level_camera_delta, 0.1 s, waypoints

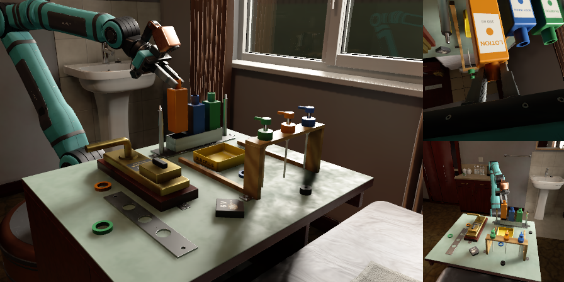R -98 184 1032, 73 58 -36, 44 0 90, 23. Camera 386, 0 33 95, 100 -1 0

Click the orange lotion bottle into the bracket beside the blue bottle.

R499508502501499501477
